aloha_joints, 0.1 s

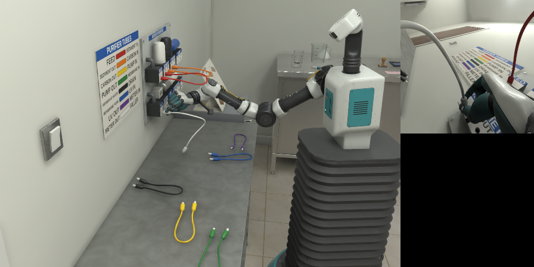R joints 49 18 75 83 -53 -85, 740 -204 1034, 82 32 -47, 14 69 71, 2, tips 17 34 123, 16 58 124, 6 45 63, -10 43 56, -22 41 51. Torso joints 296. Base. Camera 679 1496 1668, -5 -92 -40, -100 5 0
[0.856, 0.323, 1.312, 1.450, -0.923, -1.478, 0.02, 0.017, 0.034, 0.123, 0.016, 0.058, 0.124, 0.006, 0.045, 0.063, -0.010, 0.043, 0.056, -0.022, 0.041, 0.051, 0.296, 0.000, 0.000, 0.000]

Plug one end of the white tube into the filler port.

[0.864, 0.322, 1.295, 1.452, -0.923, -1.487, 0.00, 0.021, 0.068, 0.106, 0.023, 0.026, 0.106, 0.006, 0.044, 0.063, -0.011, 0.043, 0.056, -0.021, 0.041, 0.051, 0.296, 0.000, 0.000, 0.000]
